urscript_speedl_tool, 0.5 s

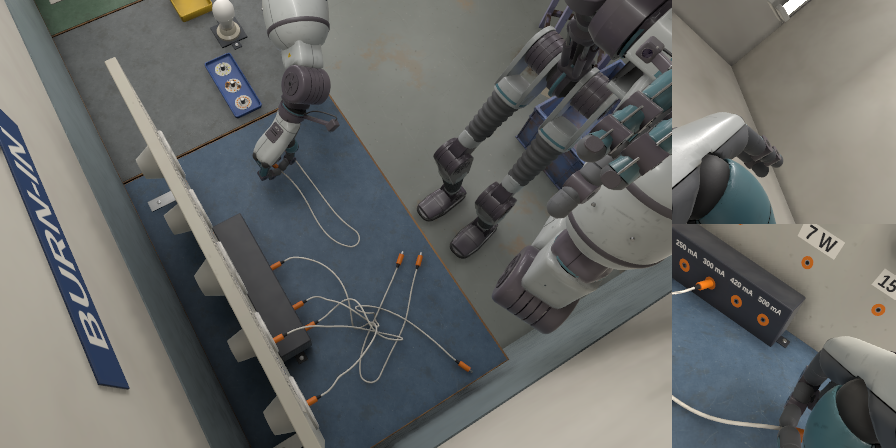R -120 1185 590, 3 100 -5, -80 0 -60, 0, tips 24 50 132, 28 68 135, 8 55 79. L 205 375 180, -79 27 -55, 22 96 15, 119, tips 21 14 152, 30 -130 154, 6 -130 154. Base. Camera 2021, 2 94 35, 100 -2 0

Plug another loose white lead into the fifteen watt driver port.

speedl(in_tool([0.133, 0.062, -0.026, 0.12, 0.14, -0.99]), a=5) # right
rq_move(255) # right
set_thumb([0.000, 0.000, 0.000]) # right
set_index([0.000, 0.000, 0.000]) # right
set_middle([0.000, 0.000, 0.000]) # right
speedl(in_tool([0.000, 0.000, 0.000, 0.00, 0.00, 0.00]), a=5) # left
rq_move(0) # left
set_thumb([0.000, 0.000, 0.000]) # left
set_index([0.000, 0.000, 0.000]) # left
set_middle([0.000, 0.000, 0.000]) # left
set_base([0.000, 0.000, 0.000])
